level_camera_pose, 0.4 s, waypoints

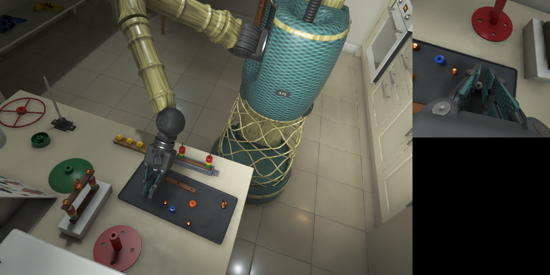R -91 781 446, -22 82 -53, -92 0 38, 14. Base. Camera 818, 8 75 66, 99 -11 0
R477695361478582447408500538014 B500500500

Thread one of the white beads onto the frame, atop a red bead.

R485685364478582447408500538000
